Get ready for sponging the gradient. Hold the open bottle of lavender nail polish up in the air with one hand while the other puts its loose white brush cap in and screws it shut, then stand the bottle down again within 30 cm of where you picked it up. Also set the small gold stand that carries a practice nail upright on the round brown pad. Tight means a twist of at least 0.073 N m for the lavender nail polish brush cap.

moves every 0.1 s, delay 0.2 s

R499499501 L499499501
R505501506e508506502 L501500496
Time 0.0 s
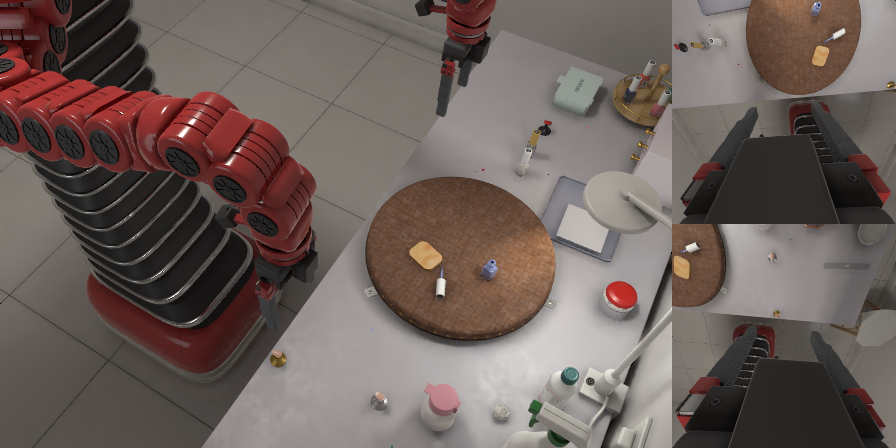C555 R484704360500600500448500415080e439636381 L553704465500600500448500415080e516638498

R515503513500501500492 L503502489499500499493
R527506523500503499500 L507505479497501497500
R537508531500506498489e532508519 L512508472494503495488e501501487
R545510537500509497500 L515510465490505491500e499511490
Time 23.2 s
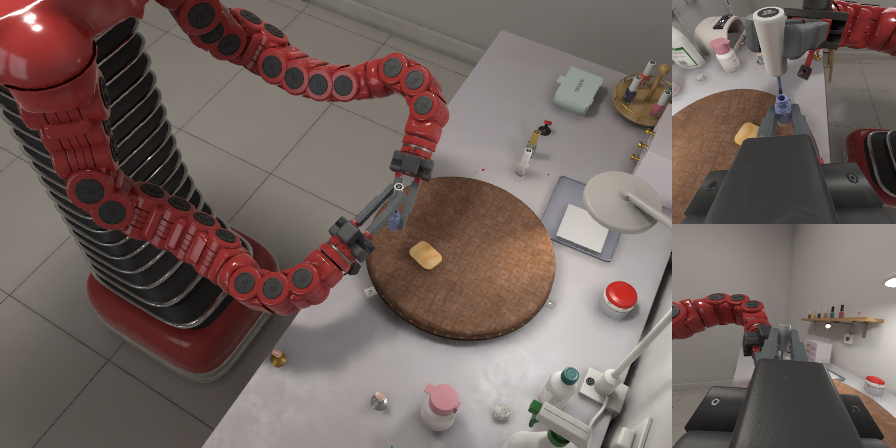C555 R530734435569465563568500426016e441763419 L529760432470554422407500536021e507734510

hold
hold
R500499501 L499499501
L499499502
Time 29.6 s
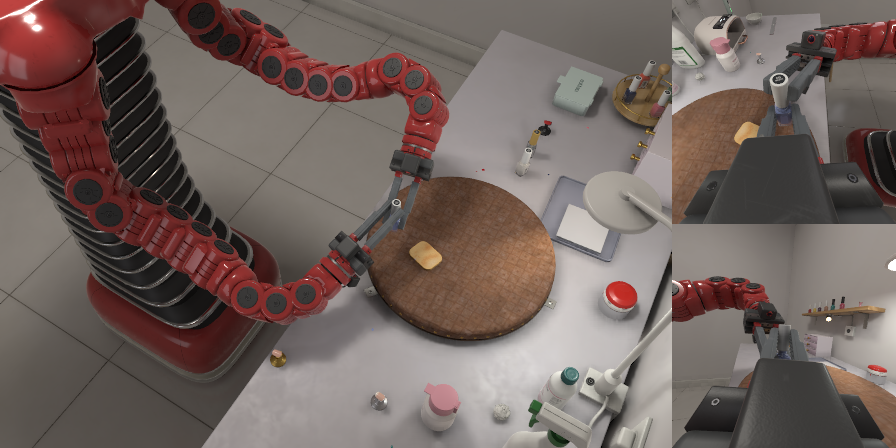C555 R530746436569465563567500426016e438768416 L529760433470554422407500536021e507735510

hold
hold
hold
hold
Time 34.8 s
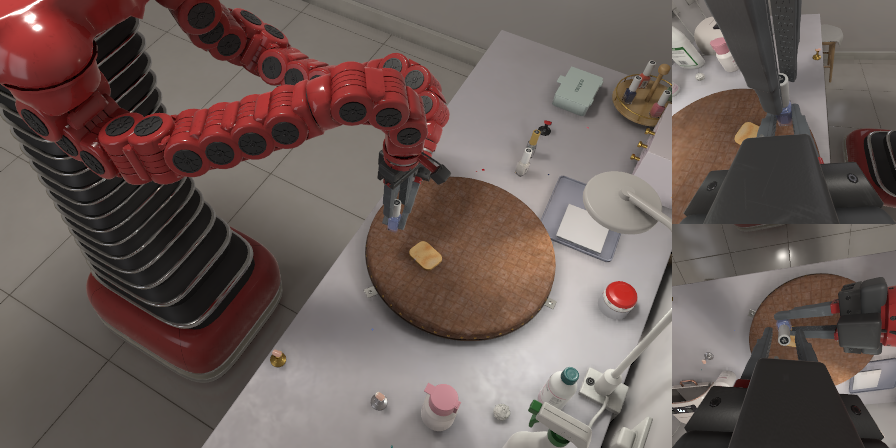C555 R529748435500600500570500571033e479683433 L529760433470554422407500536021e507735509

hold
hold
hold
L499499501
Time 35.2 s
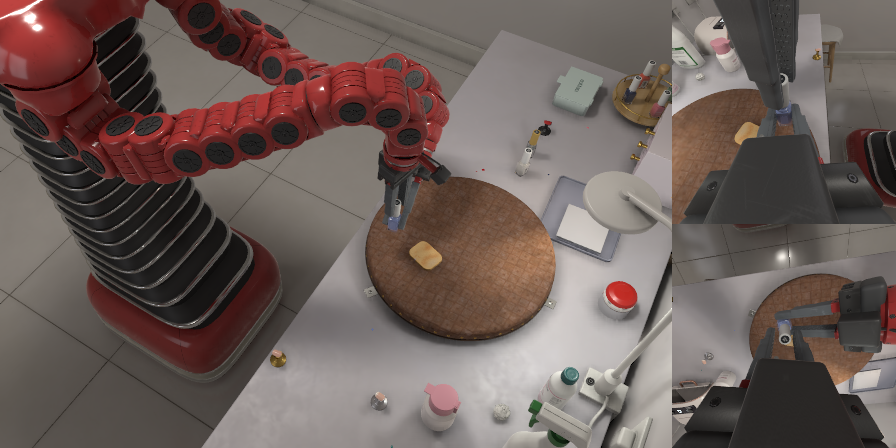C555 R529747435500600501570499571019e480682433 L529760433470554422407500536021e507735509

hold
R498499499500502500500
R498498499500514500500
R498498499500529500500
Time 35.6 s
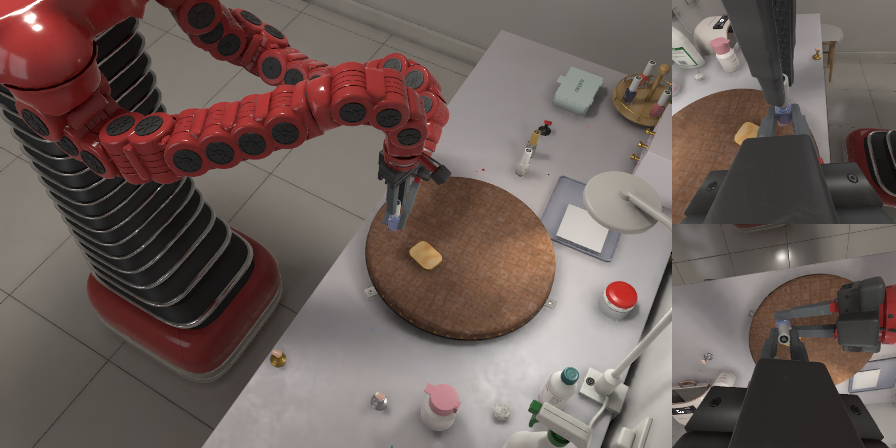C555 R529747435500600501570499571016e480682433 L529760433470555422407500536021e507735509

R498499499500547500500e500491501
R498499499500559500500
R498499498500568501500
R497498498500571501500
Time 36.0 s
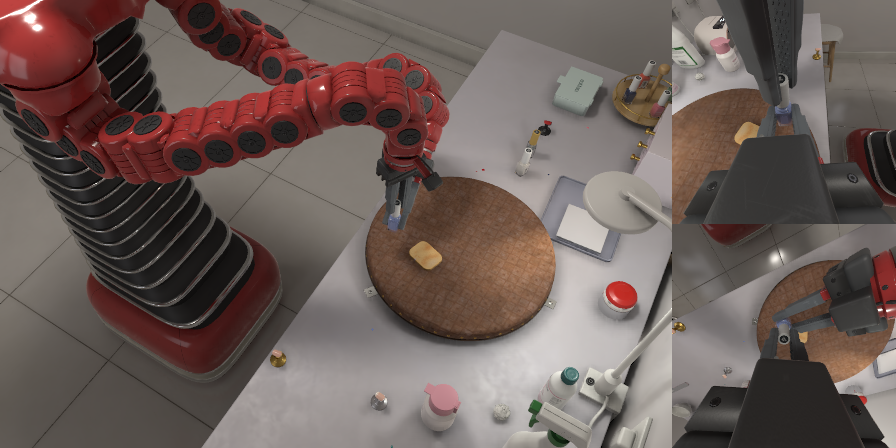C555 R529747435501600501590499543016e479682433 L529760433470555422407500536021e507735509

R497498499500572501500
R497499499500571500500
R497499499500571500500
R497499499500571501500
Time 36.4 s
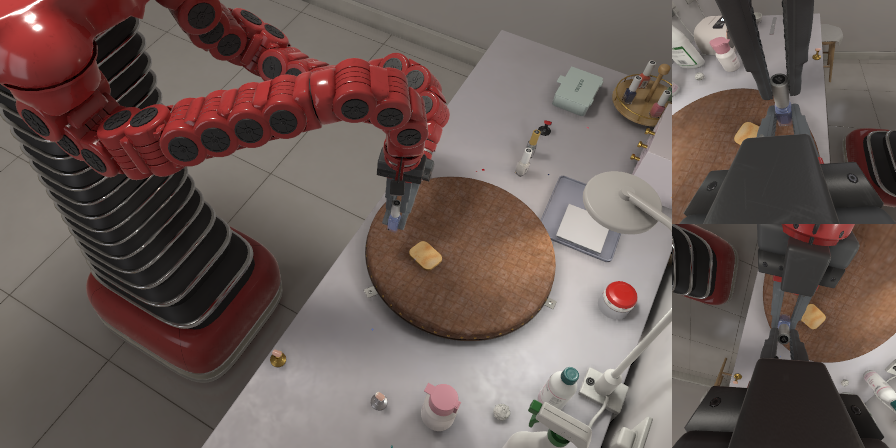C555 R529747435500600501593500463016e479677434 L529760433470555422407500536021e507734509

R497499499501572501500
R497499499501572501500
R497499499500571500500
R497499499500571501500
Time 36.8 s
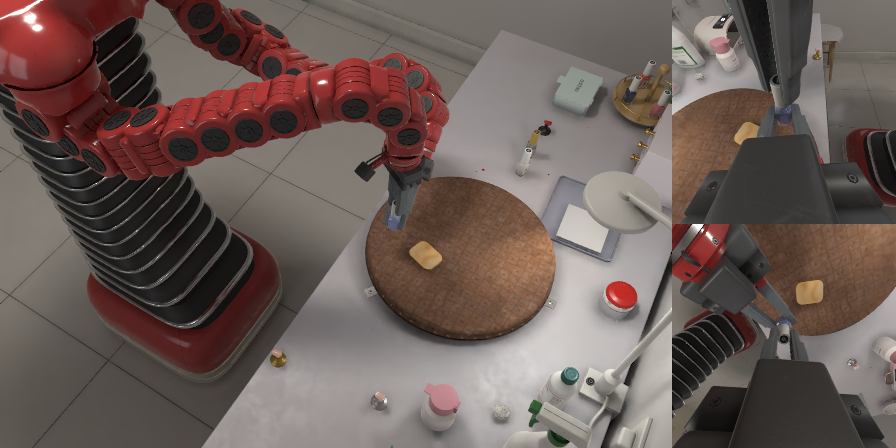C555 R529747435501600501536500407016e479677434 L529760433470555422407500536021e507735509

R497499499501571501500
R497499499501571501500
R497499499500571500500
R497499499500571500500
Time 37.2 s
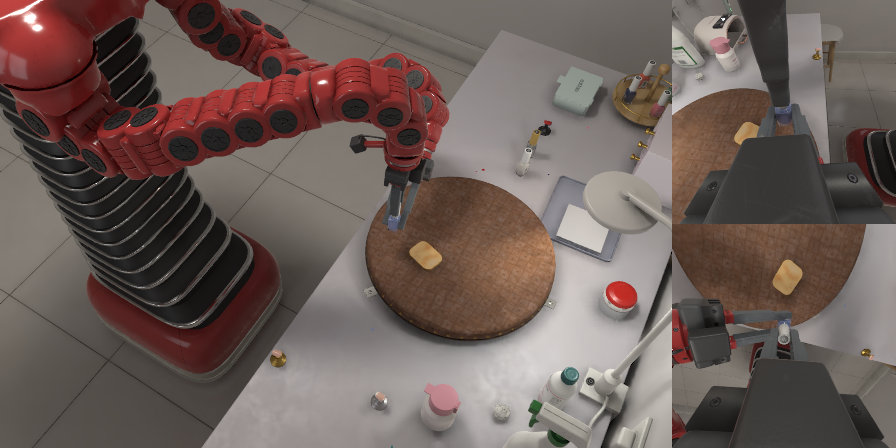C555 R529747435500600501455501411016e479677434 L529760433470555422407500536021e507735509

R497499500500571500500
R498499500501571500500
R498499499501571500500
R498499499501571500500
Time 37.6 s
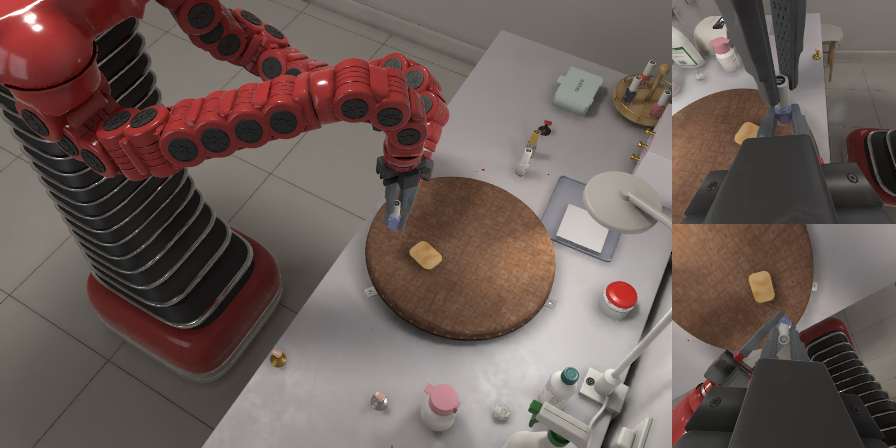C555 R529748435500600500404500472016e479678434 L529760433470555422407500536021e507735509

R498499499500571500500
R498499499500570500500e502507499
R498499500500561500500e502509499
R498499499500550500500e501514497
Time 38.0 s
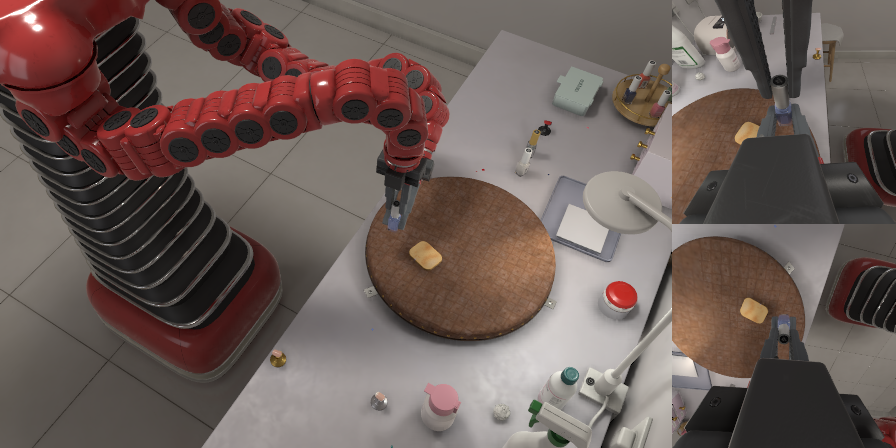C555 R529748435500600500415500552016e479678434 L529760433470555422407500536021e507735509

R498499499500532500500
R498498499500517500500
hold
hold
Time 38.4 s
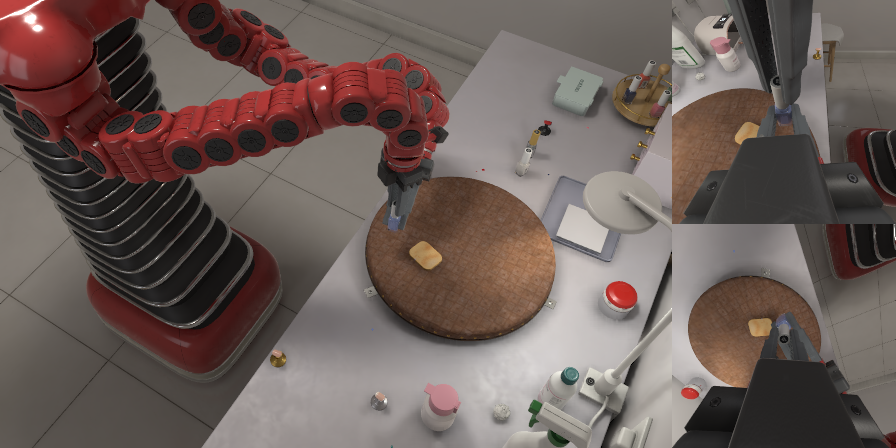C555 R529748435500600501454499589016e480681433 L529760433470555422407500536021e507735509

hold
R498499499500500499510
R498499499500500499509
hold
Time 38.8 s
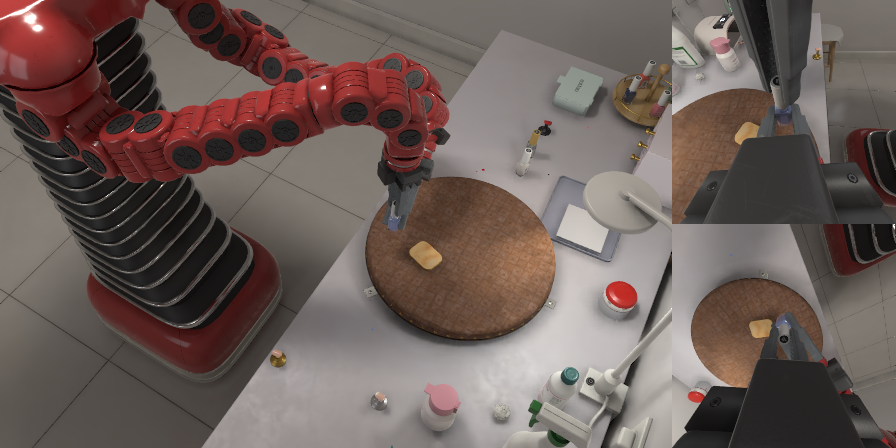C555 R529748435500600501457499590016e480681433 L529760433470555422407500536021e507735509

R498498500500499500500
R498498501500494500500
R498498501500482500500
R498499500499466500500
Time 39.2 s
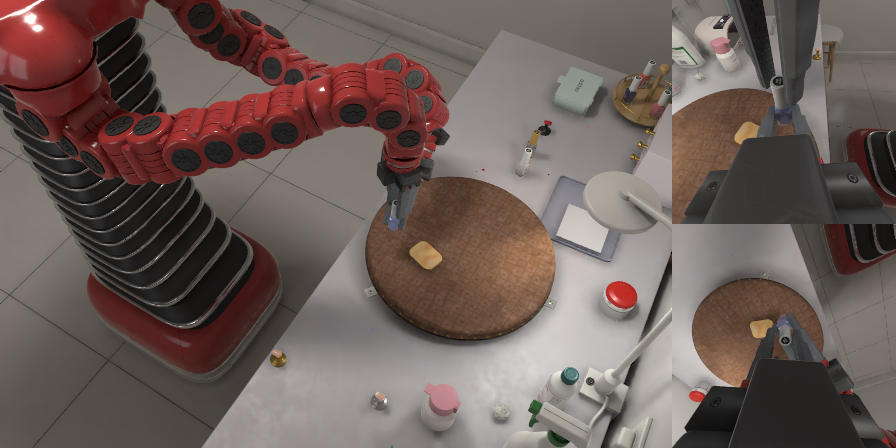C555 R529748434500600501457499590025e479682433 L529760433470554422407500536021e507735509

R498499499499449500500
R498499500500437499500
R498499500500431499500
R498499500500429499500
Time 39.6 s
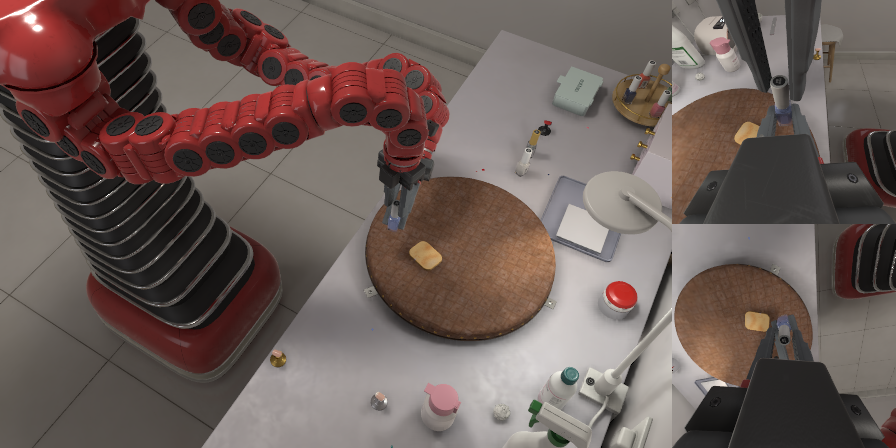C555 R529748434500600500424500565025e480682433 L529760433470554422407500536021e507735509

R498499499499429500500
R498499500500429500500
R499499500500429500500
R499499500500429500500
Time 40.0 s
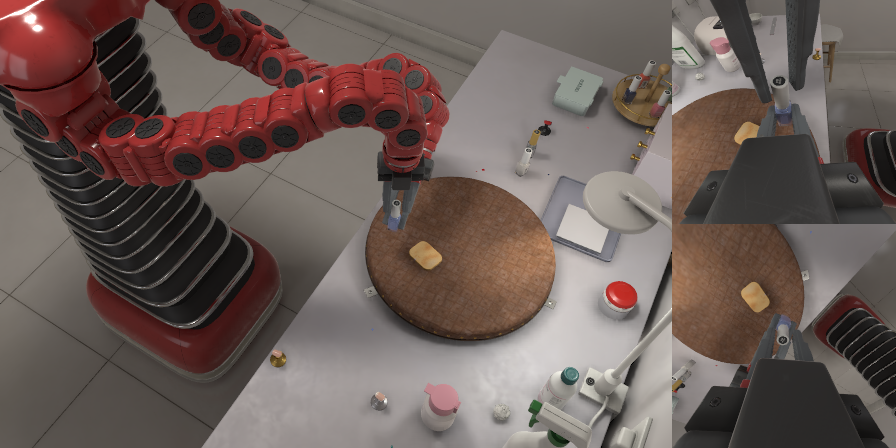C555 R529748434501600500401501489025e479684433 L529760433470554422407500536021e507735509

R498499500499429499500
R498499500499429499500
R498499500500429499500
R498499499500429500500
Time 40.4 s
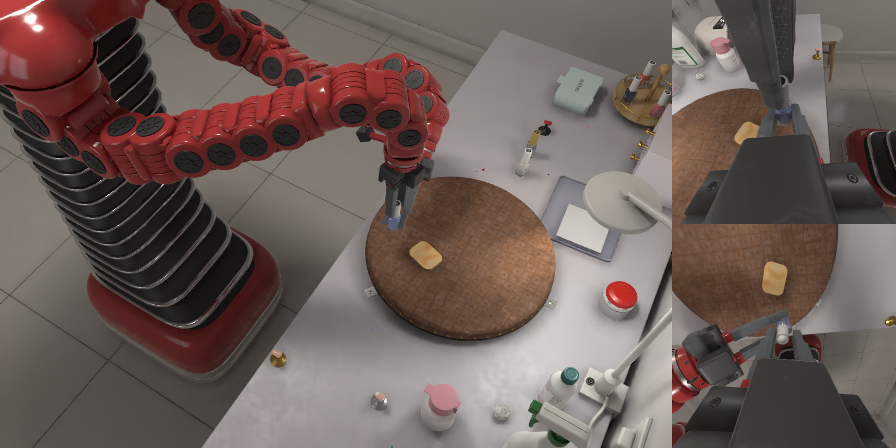C555 R529748435500600500441501419025e480683433 L529760433470554422407500536021e507735509

R498498500500429500500
R498499500499435500500
R498499500499448499500
R498499500500465499500
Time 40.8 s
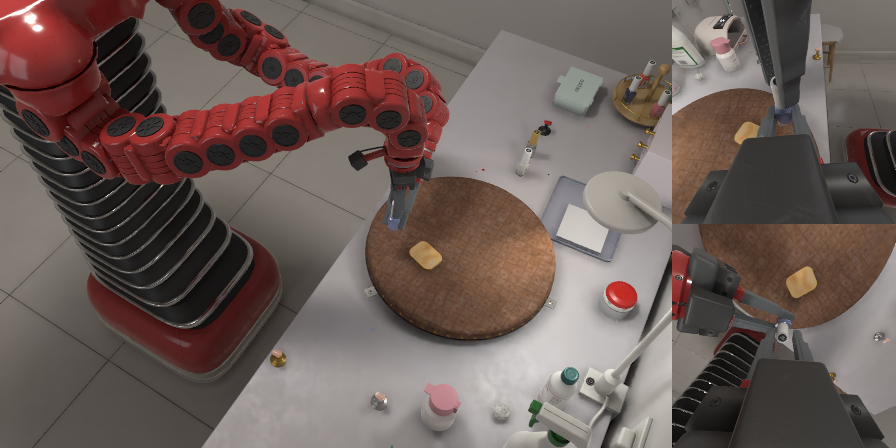C555 R529748435500600501520501402025e480683433 L529760433470554422407500536021e507735509

R498499500500482500500
R498499500500493500500
hold
R499499500500500500488
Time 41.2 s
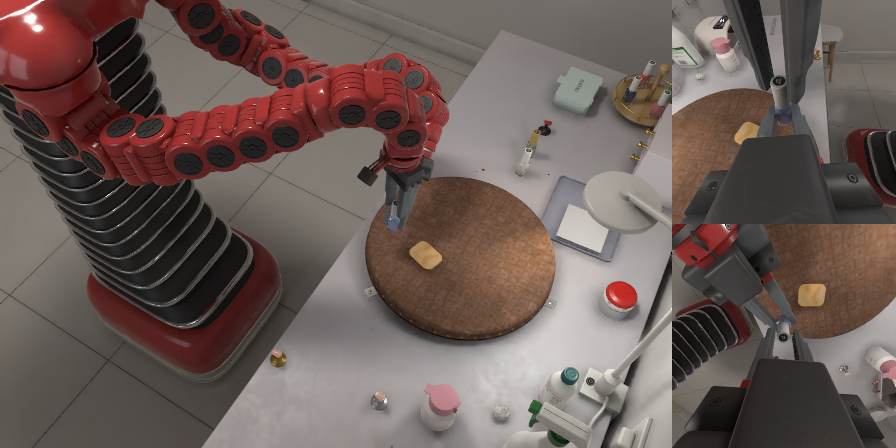C555 R529748435500600501556500417025e480684433 L529760433470554422407500536021e507735509

hold
hold
R498498500
hold
